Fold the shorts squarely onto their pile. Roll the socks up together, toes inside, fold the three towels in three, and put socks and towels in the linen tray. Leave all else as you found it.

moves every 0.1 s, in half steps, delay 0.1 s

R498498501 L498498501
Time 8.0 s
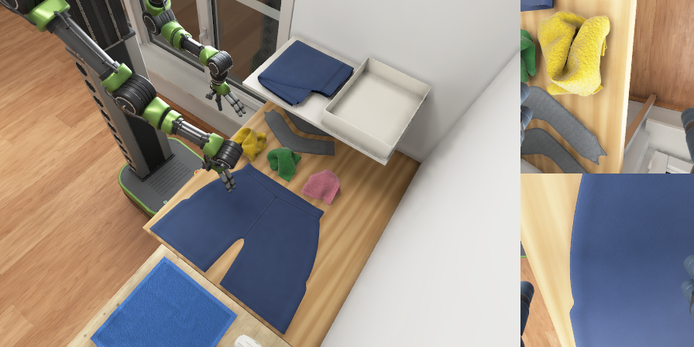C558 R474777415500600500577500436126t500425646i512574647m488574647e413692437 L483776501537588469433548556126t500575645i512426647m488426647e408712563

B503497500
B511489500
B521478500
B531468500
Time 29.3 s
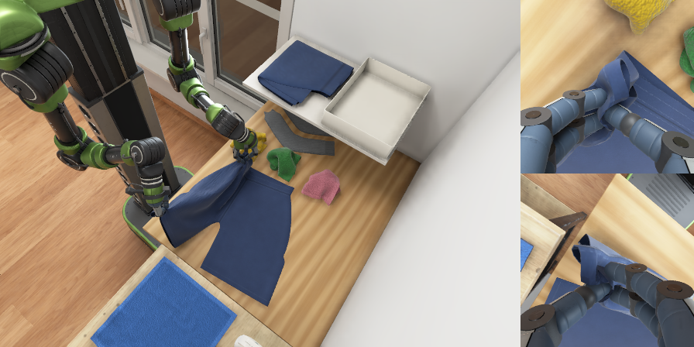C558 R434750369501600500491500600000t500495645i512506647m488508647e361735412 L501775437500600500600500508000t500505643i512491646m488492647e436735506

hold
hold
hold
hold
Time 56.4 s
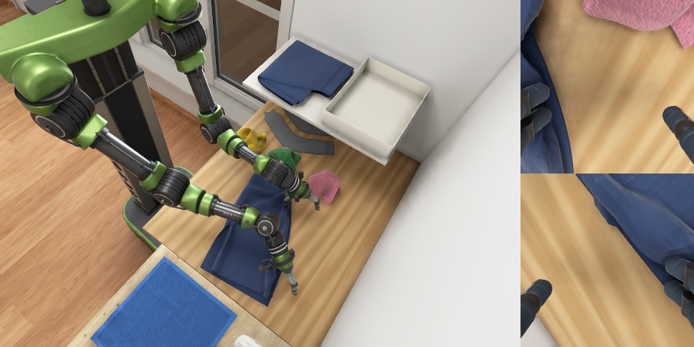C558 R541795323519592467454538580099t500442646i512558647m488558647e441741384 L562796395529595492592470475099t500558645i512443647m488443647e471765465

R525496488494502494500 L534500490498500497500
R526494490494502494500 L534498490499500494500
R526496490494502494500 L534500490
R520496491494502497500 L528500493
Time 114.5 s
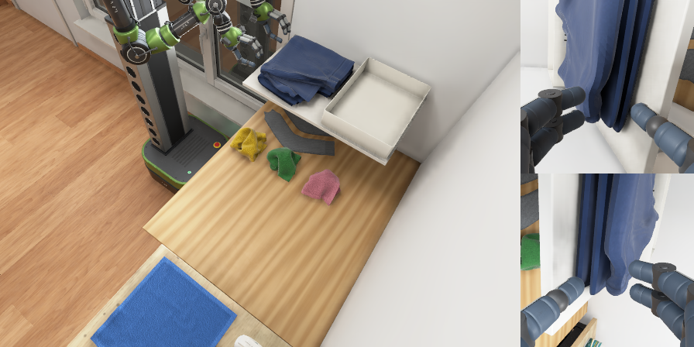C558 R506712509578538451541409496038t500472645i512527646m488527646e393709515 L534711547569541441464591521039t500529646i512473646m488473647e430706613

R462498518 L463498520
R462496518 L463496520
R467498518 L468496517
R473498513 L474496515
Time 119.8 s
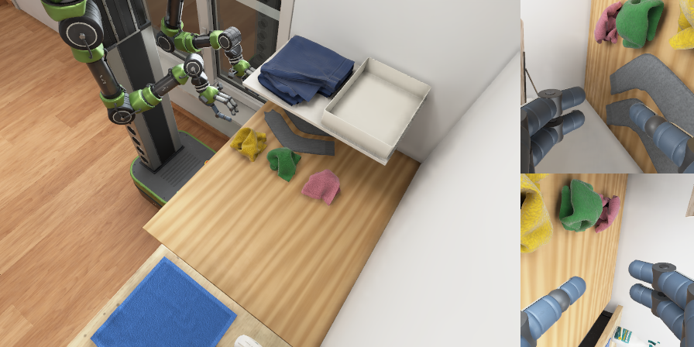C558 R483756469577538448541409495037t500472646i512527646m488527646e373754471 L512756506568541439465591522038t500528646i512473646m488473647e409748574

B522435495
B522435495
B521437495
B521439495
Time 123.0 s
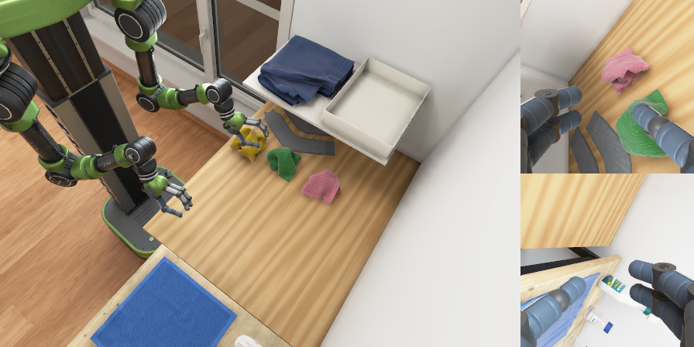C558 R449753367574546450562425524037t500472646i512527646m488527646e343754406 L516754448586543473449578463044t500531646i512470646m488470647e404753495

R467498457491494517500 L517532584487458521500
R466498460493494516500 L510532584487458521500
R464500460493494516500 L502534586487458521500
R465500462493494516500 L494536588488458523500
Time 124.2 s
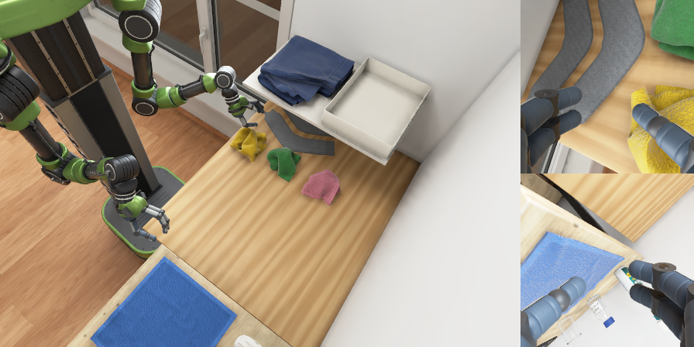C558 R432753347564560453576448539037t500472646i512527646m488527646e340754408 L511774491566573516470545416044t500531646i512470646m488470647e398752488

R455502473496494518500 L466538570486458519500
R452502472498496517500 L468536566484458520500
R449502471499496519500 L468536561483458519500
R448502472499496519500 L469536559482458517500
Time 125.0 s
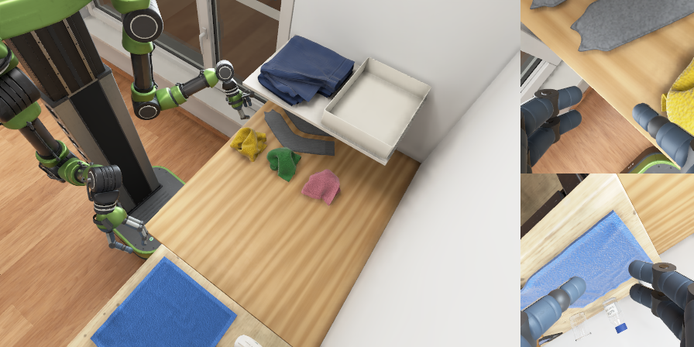C558 R415755337553573456583467545037t500472646i512527646m488527646e339754410 L501787511539589524507523403044t500531646i512470646m488470647e400753484

R433502478502496524500 L506526543479458512500
R427502479503494526500 L513526543478458510500
R423502481503494526500 L523520545477458508500
R418500484503494526500 L530514545477458508500
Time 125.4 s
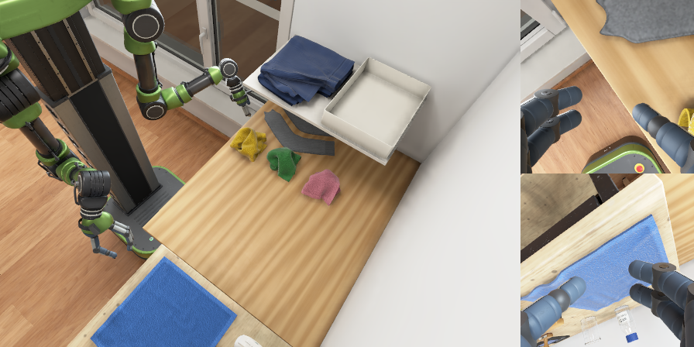C558 R403755334543580459585478548037t500472646i512527646m488527646e338754412 L503791518527594520530512405044t500531646i512470646m488470647e407754485

R408500487506496527500 L543506549476460506500
R398500490507496528500 L558500550475462505500
R405500494509496529500 L567498543475462505500
R422500496508496527500 L570502527477466504500
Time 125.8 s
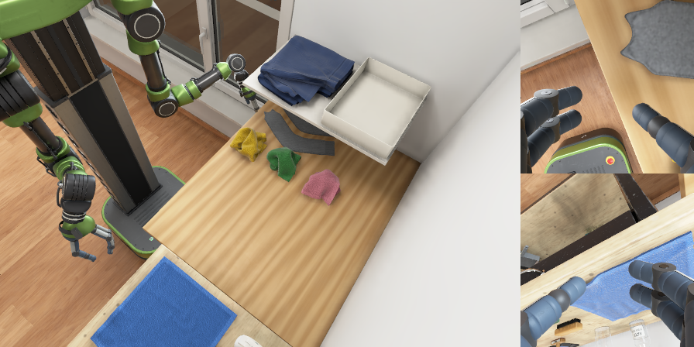C558 R387756331531587463586490550037t500473646i512527646m488527646e338753415 L511792526520597512551500414044t500531646i512470646m488470647e418754492

R451500498506496519500 L571522497485476502500
L568542471
L560546460
L547536462
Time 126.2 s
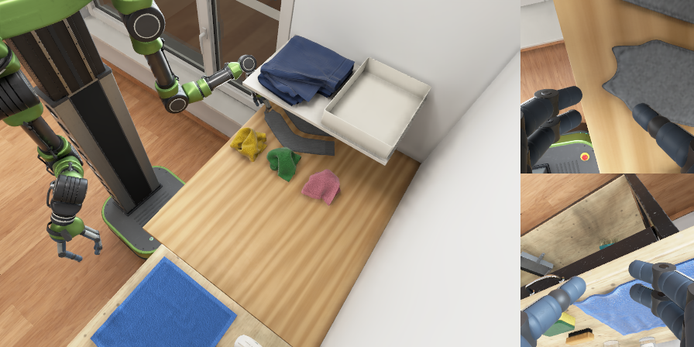C558 R381756331525591466586496551037t500473646i512527646m488527646e339754415 L523798524518598507560495420044t500531646i512470646m488470647e426754495

L529520474
L514508488
hold
hold
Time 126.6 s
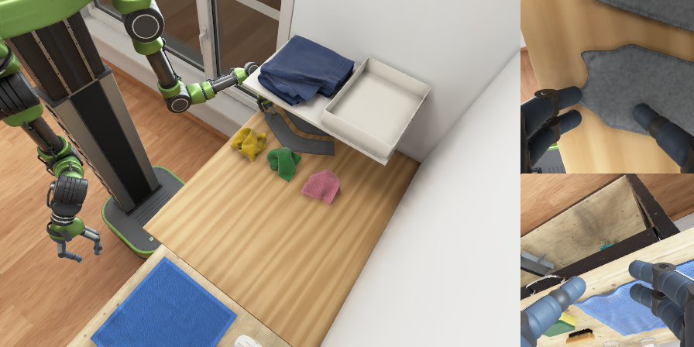C558 R381756331524591466586496551037t500473646i512527646m488527646e339754415 L527800521518598508560495420044t500531646i512470646m488470647e428753496

hold
L501500497499500503500
L506502494497502506500
L512504493498506513500
L516508491495508516500
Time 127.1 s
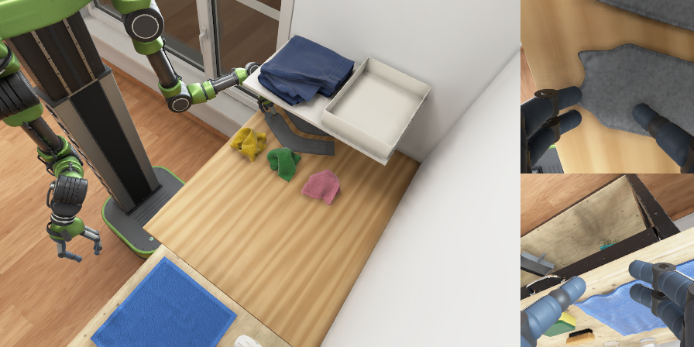C558 R381756331524591466586496551037t500473646i512527646m488527646e339754415 L528801520515599506559496419044t500531646i512470646m488470647e430753496

L517510490495508516500
L513514490497506515500
L509514491
L503510494
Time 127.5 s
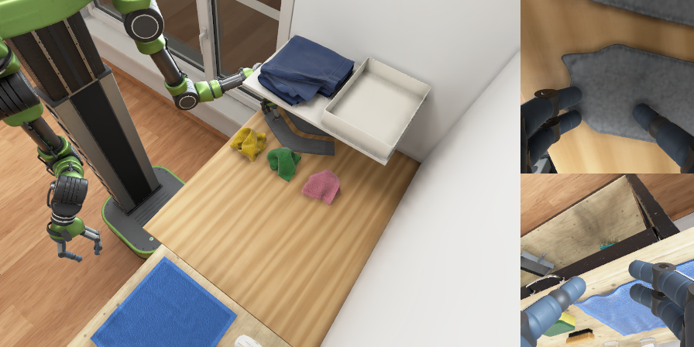C558 R381756331524591466586496551037t500473646i512527646m488527646e339754415 L531803518506600504556500417044t500531646i512470646m488470647e437752499

L500506496
hold
hold
hold
hold
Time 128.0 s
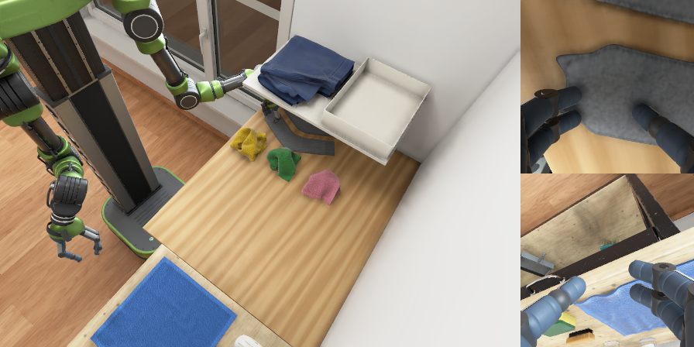C558 R381756331524591466586496551037t500473646i512527646m488527646e339753415 L531804518506600504556500417044t500531645i512470646m488470647e438752499

Lt500500499
hold
L498502501
Lm500501500
hold
hold
Lt500496500i500505500m500505500
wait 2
Lt500496500i500505500m500504500
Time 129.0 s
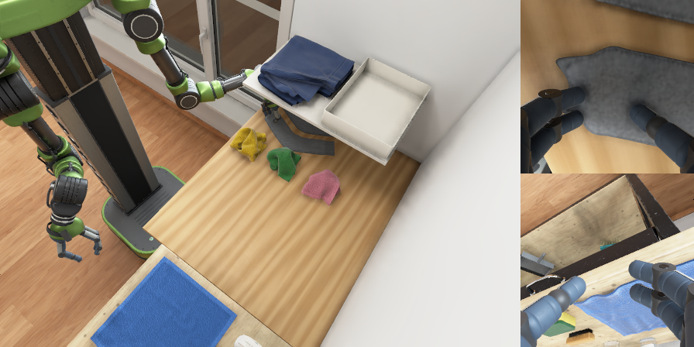C558 R381756331524591466586496551037t500473646i512527646m488527646e339754415 L531804518506600504556500417037t500527645i512474646m488473646e438752499

Li500505500m500504500
Lt500496500m500504500
Li500505500m500504500
Lt500497500i500505500m500504500
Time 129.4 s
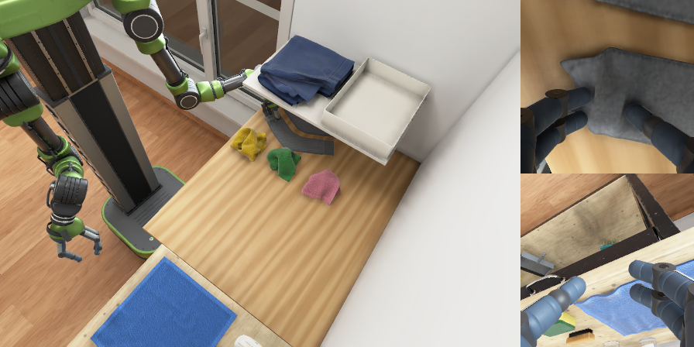C558 R381756331524591466586496551037t500473646i512527646m488527646e339754415 L531804518506600504556500417028t500524645i512480646m488477646e438752499

Lt500497500i500505500m500504500
Lt500497501i500505500m500504501
L497500499t500497501i500505500
Lt500496500i500505500m500504500
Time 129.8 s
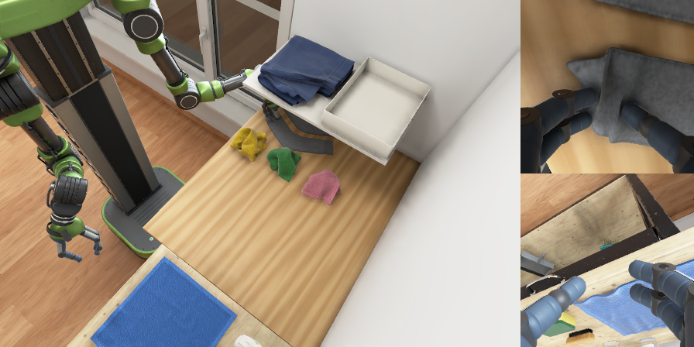C558 R381756331524591466586496551037t500473646i512527646m488527646e339754415 L531804518506600504556500417021t500521646i512485647m488481647e438752499

Lt500495500i500505500m500505500
Lt500495500i500505500m500505500
Lt500495500i500505500m500504500
Lt500495500i500505500m500504500
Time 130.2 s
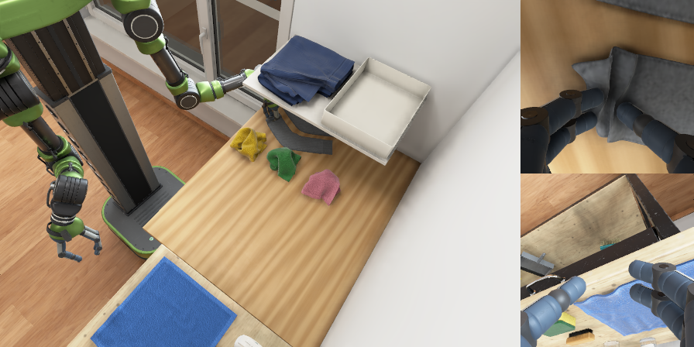C558 R381756331524591466586496551037t500473646i512527646m488527646e339754415 L531804518506600504556500417011t500516645i512490647m488486646e437752499

Lt500495500i500505500m500504500
Lt500495500i500505500m500504500
Lt500495500i500506500m500504501
Lt500495500i500506499m500504500
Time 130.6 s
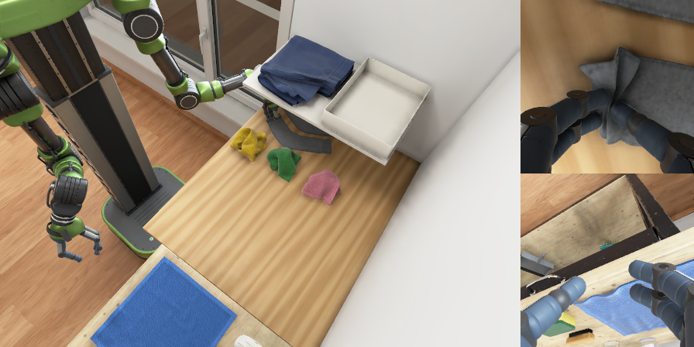C558 R381756331524591466586496551037t500473646i512527646m488527646e339754415 L531804518506600504556500417002t500511646i512494647m488490646e437752499

Lt500495500i500506499m500505500
L498502501t500494500m500505500
Lt500499499m500505500
Li500504499m500506500
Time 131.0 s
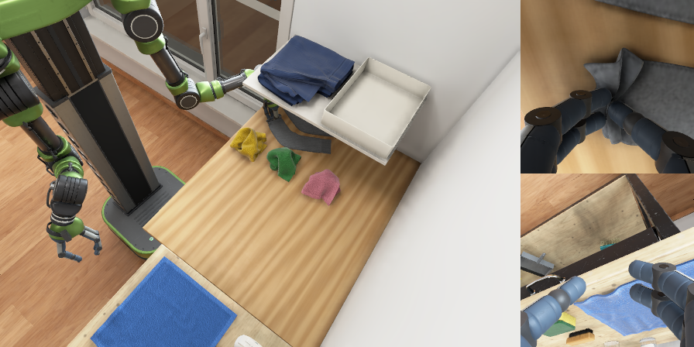C558 R381756331524591466586496551037t500473646i512527646m488527646e339753415 L531804518506600504556500417000t500509647i512495648m488493647e438752499

Li500504498m500507499
Lt500490496i500508496m500505497
Lt500479490i500516492m500513493
Lt500469482i500524486m500520488
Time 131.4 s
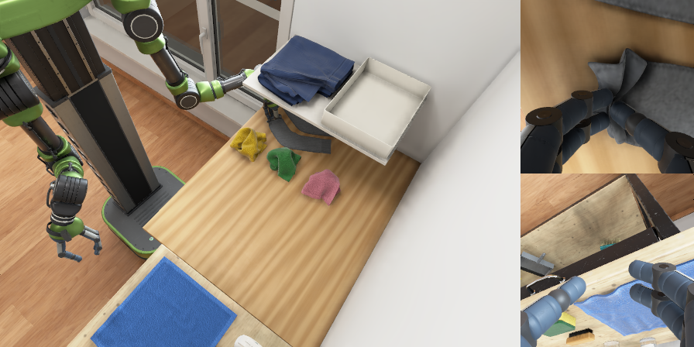C558 R381756331524591466586496551037t500473646i512527646m488527646e339754415 L531804518506600504556500417000t500509646i512496647m488495647e438752499

Lt500468479i500526484m500523486
Lt500469480
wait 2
L489500509
L480498518
L467496532i500525485
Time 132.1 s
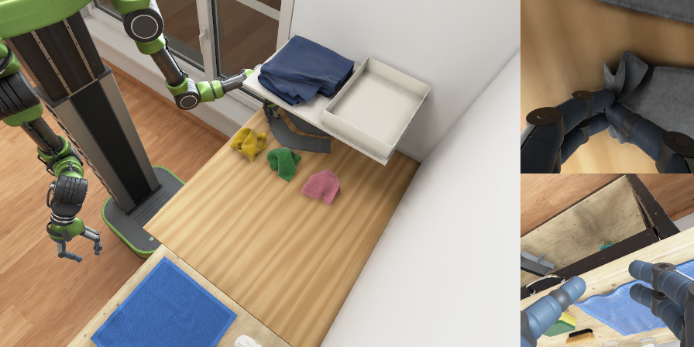C558 R381756331524591466586496551037t500473646i512527646m488527646e339754415 L530804519506600504556500417000t500508645i512497647m488496646e437752499

L456492541
L449484544497502499500
L447474541
L449466536495502498500
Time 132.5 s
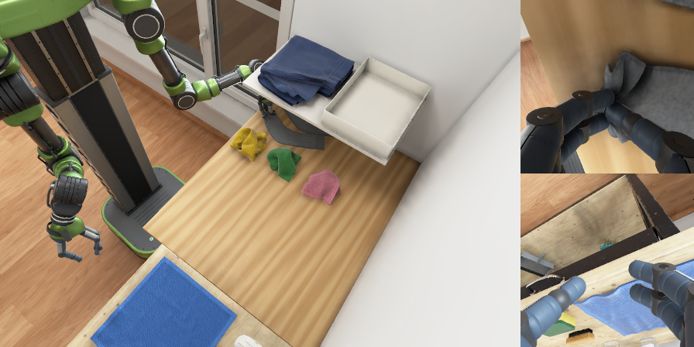C558 R381756331524591466586496551037t500473646i512527646m488527646e339754415 L521801526507600503555499416000t500507645i512497647m488496646e433753499

L450458530495502498500
L453452526495504498500
L455448525
L455446523497504499500
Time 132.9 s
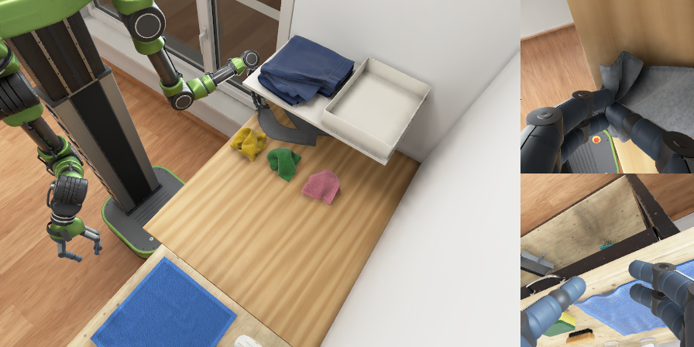C558 R381756331524591466586496551037t500473646i512527646m488527646e339754415 L515795530508600500554496416000t500507645i512497647m488496646e429753499

L456446520497502499500
L463454516497502499500
L471464514497502499500
L482478508
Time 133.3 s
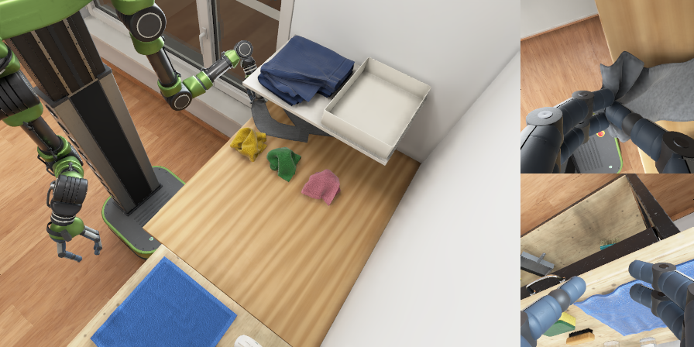C558 R381756331524591466586496551037t500473646i512527646m488527646e339754415 L509787533509600498552494415000t500507645i512497647m488496646e428753499

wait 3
L498498501
hold
hold
L499498503
hold
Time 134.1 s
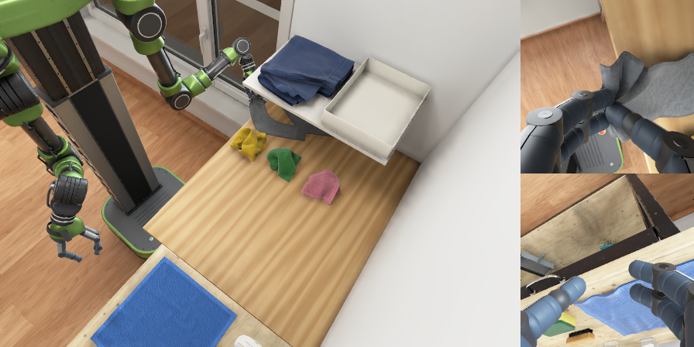C558 R381756331524591466586496551037t500473646i512527646m488527646e339754415 L508786533509600498552494415000t500507645i512497647m488496646e428753499

hold
hold
hold
R498498501 L499496498
R498492501e500492500 L499490498e500492500
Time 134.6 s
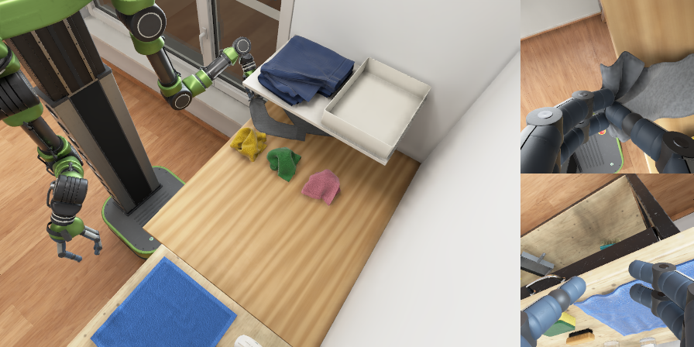C558 R381756331524591466586496551037t500473646i512527646m488527646e339754415 L508786534509600498552494415000t500507645i512497647m488496646e428753499

R498478501e500478500 L497476499e500478500
R497460499e500462500 L498460501e500462500
R497444499e503452496 L498444501e501450502
R497436499e505448493 L498434501e504446503
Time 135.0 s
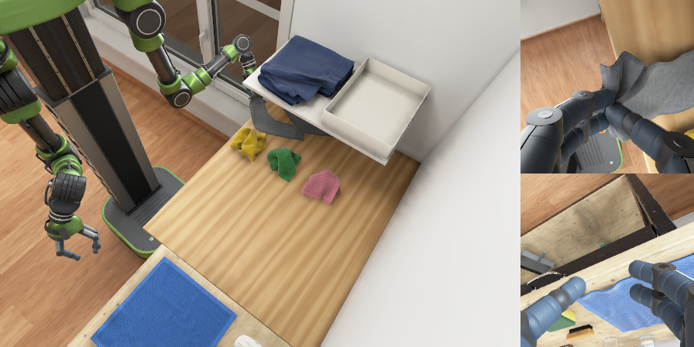C558 R381750331524591466586496551037t500473646i512527646m488527646e339749415 L508780534509600498552494415000t500507645i512497647m488496646e428748499

R498438501e503446496 L498436501e501446502
R498442501e501446497 L497440499e501446502
R498446501e500446500 L497444499e500446500
R497446499e500446500 L497444499e500446500
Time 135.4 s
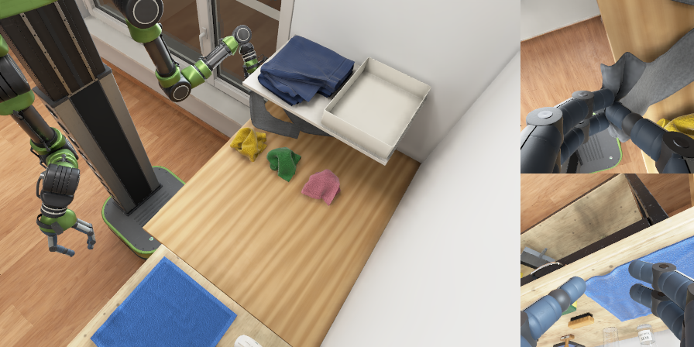C558 R381740331524591466586496551037t500473646i512527646m488527646e339740414 L508770534509600498552494415000t500507645i512497647m488496646e428739499

R497446499e498446501 L498446501e500446500
R497446499e500446500 L498444501e500446500
R498448501e498446501 L498446501e500446500
R498454501e495446507 L497454499e497446499
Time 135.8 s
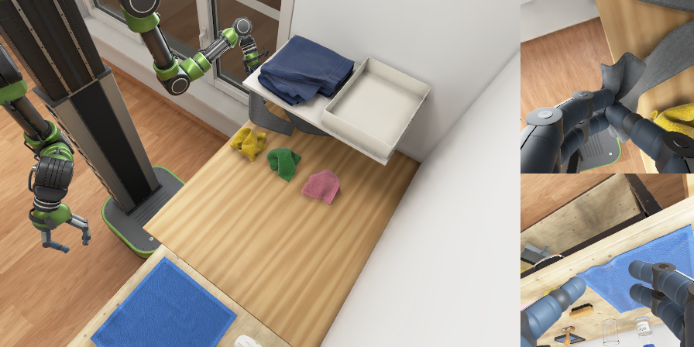C558 R381731331524591466586496551037t500473646i512527646m488527646e339731414 L508760534509600498552494415000t500507645i512497647m488496646e428730499

R497468502e491454509 L497468499e496456497
R496484500
hold
R497498499
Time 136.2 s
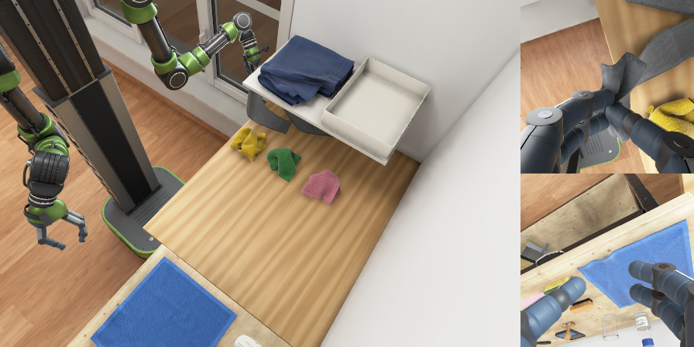C558 R381727331524591466586496551037t500473646i512527646m488527646e338725415 L508757533508600498552494415000t500507645i512497647m488496646e428724499

hold
L498498501
L498498501
L496498497
L488494486
L475488468499502503500
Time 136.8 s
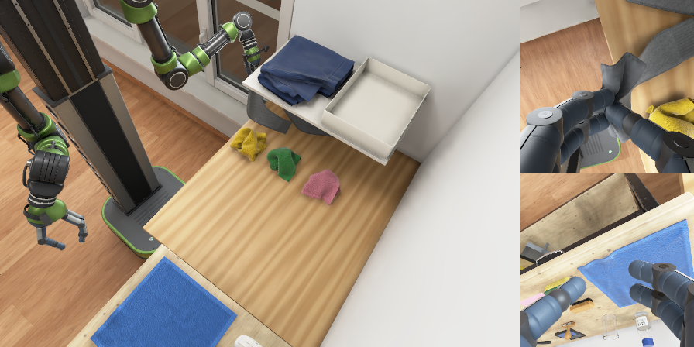C558 R381727331524591466586496551037t500473646i512527646m488527646e338725415 L507757533509600498552494415000t500507645i512497647m488496646e427725499

L457482444500504504500
L445476426500506504500
L436470414503508505500
L431466410501508506500
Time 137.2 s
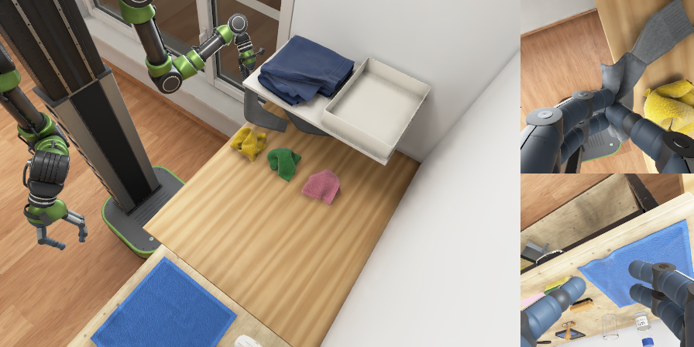C558 R381727331524591466586496551037t500473646i512527646m488527646e338725415 L498753520506600499549496413000t500507645i512497647m488496646e420726493

L431464410501508506500
L433462409501508506500
L436462410500510504500
L440460410498514505500
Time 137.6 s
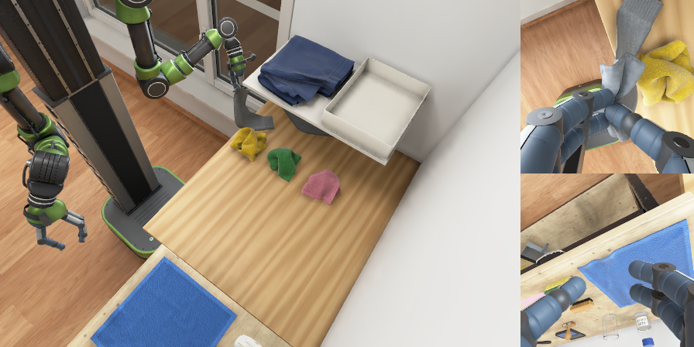C558 R381727331524591466586496551037t500473646i512527646m488527646e338725415 L489747506503600500546498411000t500507645i512497647m488496646e409725486

L447460406497516504500
L456462401496518505500
L469466396495520503500
L483470392494524501500
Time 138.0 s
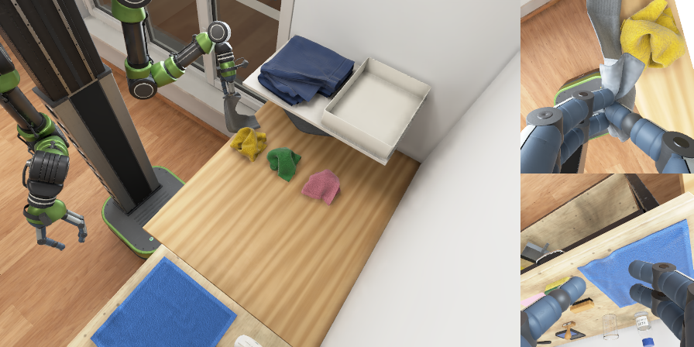C558 R381727331524591466586496551037t500473646i512527646m488527646e339725415 L482741490501600498536498407000t500507645i512497647m488496646e401724486

L498476391492524502500
L509480389491524500500
L520486388489524501500
L526488387489524501500
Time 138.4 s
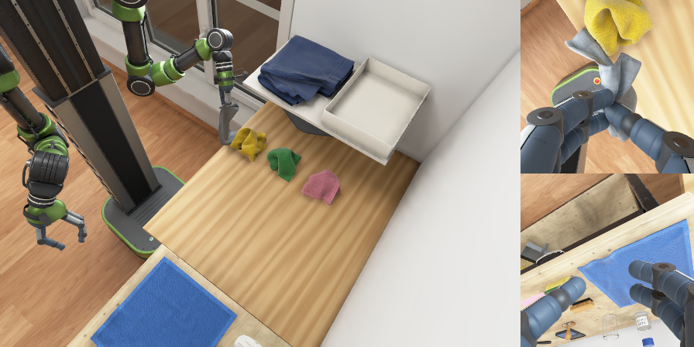C558 R381727331524591466586496551037t500473646i512527646m488527646e339725415 L482737471500600495523495403000t500507645i512497647m488496646e404725490

L527490389489522501500
L529490388488520500500
L526490387488518500500
L526490387488516500500
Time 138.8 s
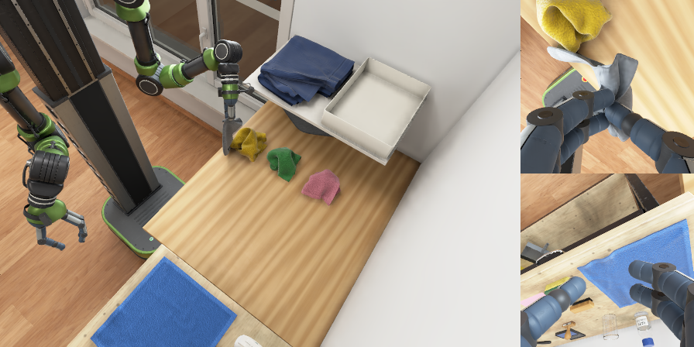C558 R381727331524591466586496551037t500473646i512527646m488527646e339725415 L487736452498599490511490401000t500507645i512497647m488496646e414726491

L522490387490514499500
L519488386491514500500
L514486387491514500500
L513482387489512501500
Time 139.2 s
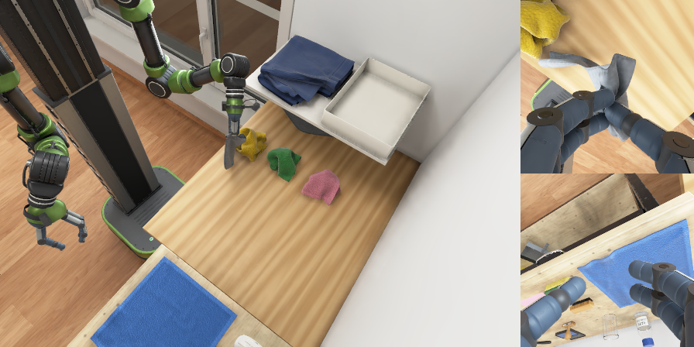C558 R381727331524591466586496551037t500473646i512527646m488527646e339725415 L491734433497599485503486401000t500507645i512498647m488496646e424725487

L508482388488510500500
L505480387488510500500
L501478387490508499500
L499474388491508500500
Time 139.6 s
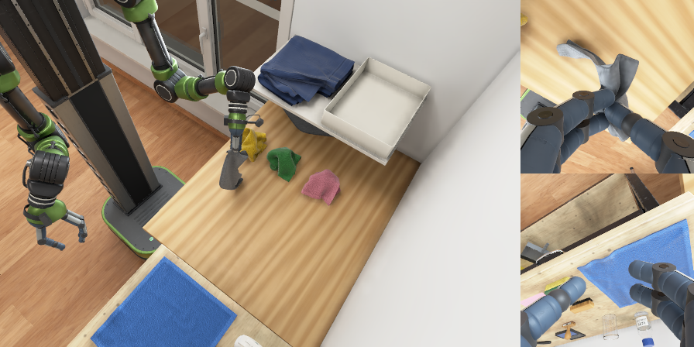C558 R381727331524591466586496551037t500473646i512527646m488527646e338725415 L493731414495598480497480402000t500507645i512498647m488496646e432724481

L498472389491506500500
L493470389491506500500
L491470390490506499500
L489468390490504499500
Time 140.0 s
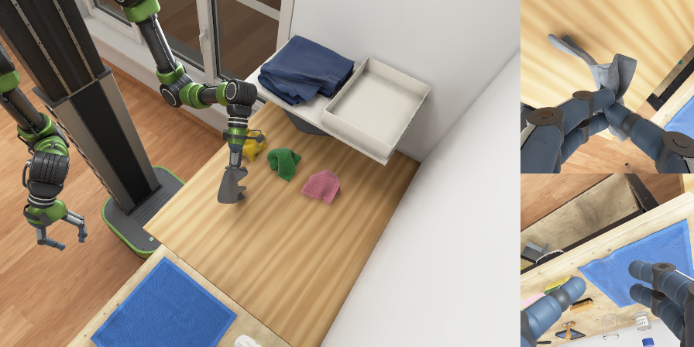C558 R381727331524591466586496551037t500473646i512527646m488527646e338725415 L493727395494597476493476403000t500507645i512498647m488496646e439721472

L485464391490502499500
L483462392490502499500
L483460395488502500500
L481458396488500500500
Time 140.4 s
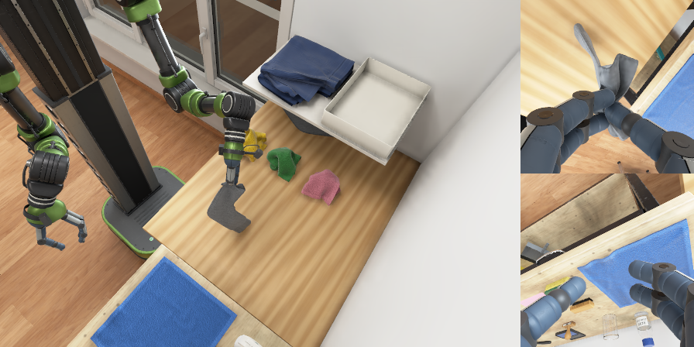C558 R381727331524591466586496551037t500473646i512527646m488527646e338725415 L491721376495596471492471405000t500507645i512498647m488496646e444717462

L479454397488500500500
L477452398490500499500
L474450400489498497500
L472448401487498498500
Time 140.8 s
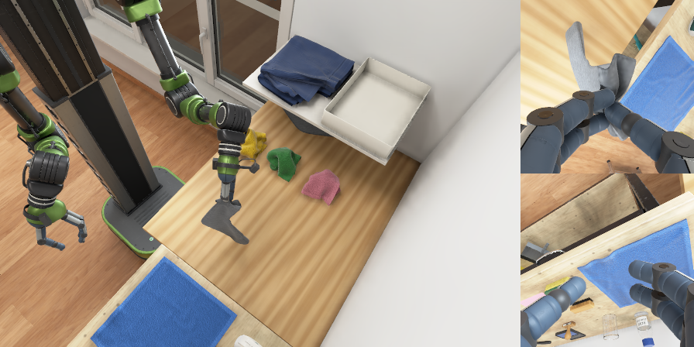C558 R381727331524591466586496551037t500473646i512527646m488527646e338725416 L487712356495594465492465407000t500507645i512498647m488496646e446712452

L469446403487498498500
L469444407487498498500
L473450423490498499500
L478460441490498499500
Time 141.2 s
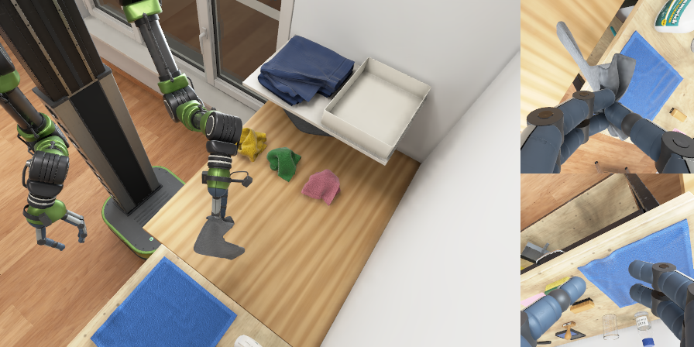C558 R381727331524591466586496551037t500473646i512527646m488527646e338725416 L483705342497592460493460409000t500507645i512498647m488496646e447706442

L485476465
L492488486
hold
L499496503
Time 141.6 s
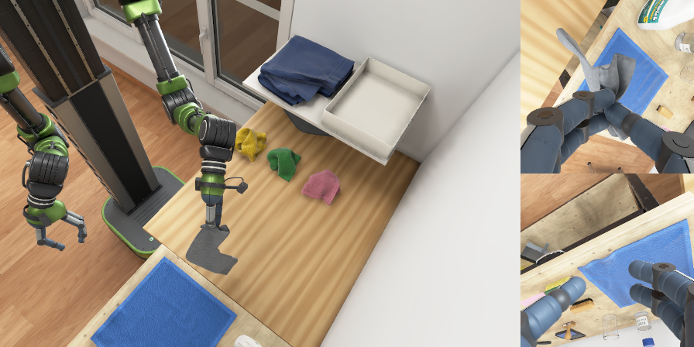C558 R380727331524591466586496551037t500473646i512527646m488527646e338725416 L481702337497591458493458410000t500507645i512498647m488496646e447705440

hold
hold
hold
hold
